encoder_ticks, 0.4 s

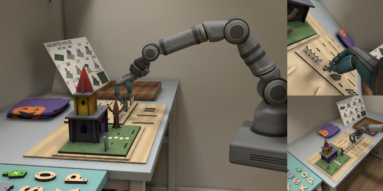R joints -21 27 -3 83 1 32 2, 586 191 72, 0 0 -100, 96 29 0, 0, tips 13 33 104, 18 45 105, 3 45 105. Torso joints 401. Base. Camera -58 1367 415, 42 -88 -23, -90 -43 -1
1803,2361,2009,2996,2054,2415,2072,0,13,33,104,18,45,105,3,45,105,401,0,0,2048

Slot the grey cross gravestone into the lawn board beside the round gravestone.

1803,2355,2009,2988,2054,2429,2073,0,14,39,103,17,42,104,4,43,104,401,0,0,2048
